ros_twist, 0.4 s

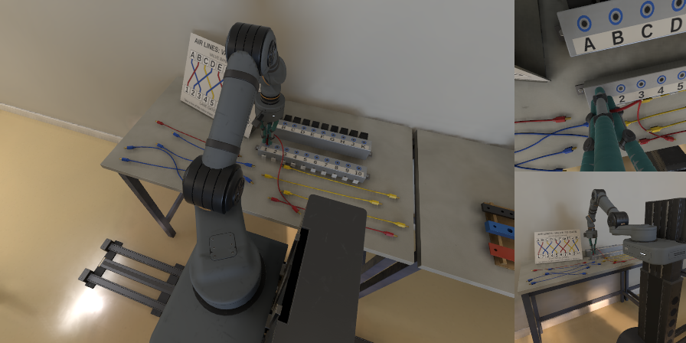R 141 -546 65, 0 1 -100, -86 -51 -1, 12. Base. Camera -37 100 801, 19 -54 -82, -95 -32 0

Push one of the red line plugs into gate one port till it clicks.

twist: {linear: {x: 0.001, y: 0.000, z: -0.018}, angular: {x: 0.00, y: 0.00, z: 0.00}}
gripper: {position: 0.000}
cmd_vel: {linear: {x: 0.000, y: 0.000}, angular: {z: 0.000}}
